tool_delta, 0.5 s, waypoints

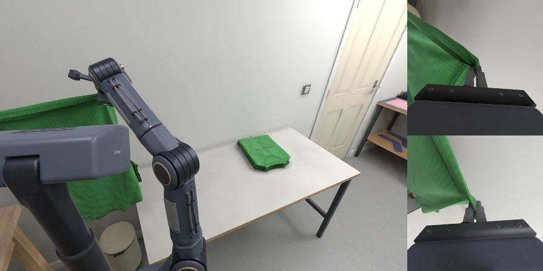R -354 297 723, -41 58 71, 5 -76 65, 5. L -680 296 586, -40 58 71, -62 -74 25, 5. Base. Camera 1016, 0 55 84, 100 1 0

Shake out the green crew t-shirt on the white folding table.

R538443462506497533502 L524525538506496509495 B500500500
